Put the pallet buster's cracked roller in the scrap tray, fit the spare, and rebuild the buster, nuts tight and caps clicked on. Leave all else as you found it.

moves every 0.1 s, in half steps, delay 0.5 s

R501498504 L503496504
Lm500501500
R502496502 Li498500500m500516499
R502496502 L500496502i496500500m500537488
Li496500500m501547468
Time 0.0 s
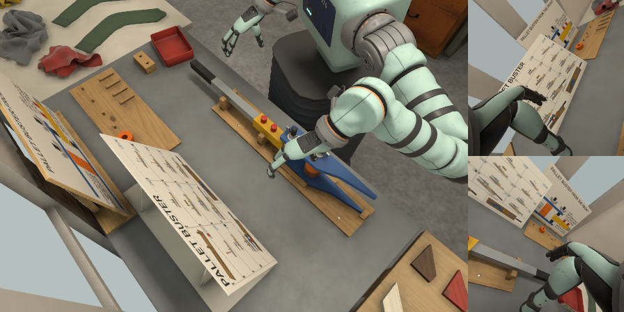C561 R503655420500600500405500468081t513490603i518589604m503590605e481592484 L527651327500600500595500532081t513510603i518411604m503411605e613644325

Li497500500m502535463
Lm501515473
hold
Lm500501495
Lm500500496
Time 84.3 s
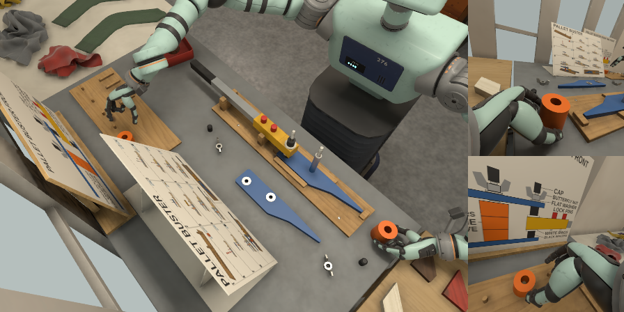C561 R415688381494589455401501515039t513504605i512575605m506536562e481640460 L590702303446557561575500566026t513487604i512435605m505462553e692684333

hold
R500504498
R499512494
R499520492
R497524490
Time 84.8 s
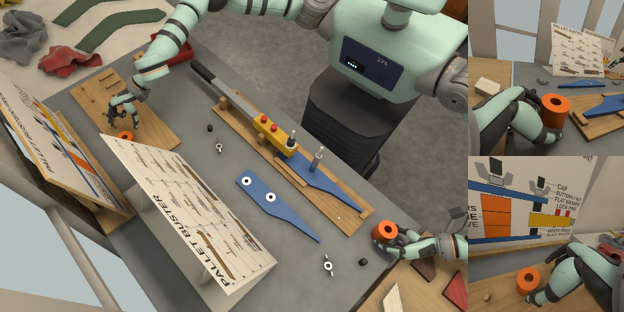C561 R415689380493589455401500515039t513504605i512575605m506536562e481641460 L590702303446557561575500566026t513487604i512435605m505462553e692684333

R498524488
R499522490
R499518492
R499512496t500502500i500498500
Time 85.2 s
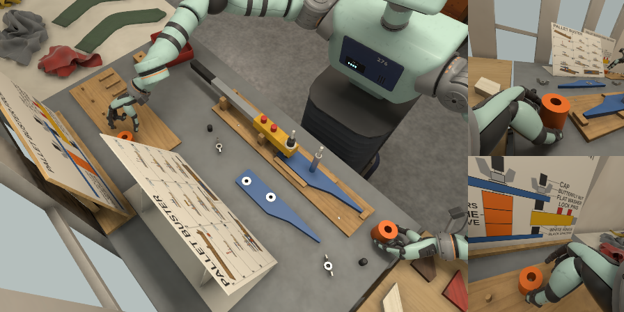C561 R414693379493589455401500515039t513504605i512575605m506536562e481643458 L590702303446557561575500566026t513487604i512435605m505462553e692684333

R500506498t500504500i500496500
R500502500t500504500i500496500
Rt500504500i500495500
Rt500503500i500495500 Lt500486498
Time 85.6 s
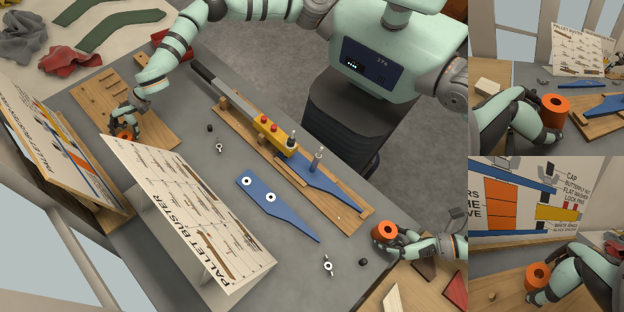C561 R414698376493589455401500515039t513504605i512575605m506536562e481645455 L590702303446557561575500566026t513487604i512435605m505462553e692684333

Rt500503500i500495500
Rt500504500i500495500
Rt500504500i500495500
Rt500500499i500499500
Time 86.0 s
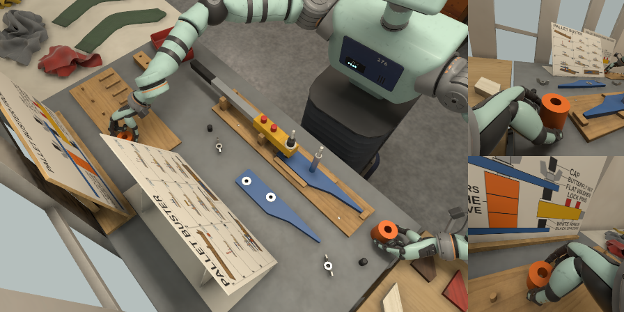C561 R413700375493589455401500515034t513507605i512571605m506536562e481647453 L590702303446557561575500566026t513487604i512435605m505462553e692684333

Rt500505499i501494499m500500499
Rt501512499i502489498m500500497
Rt501516498i502485497
Rm500500497
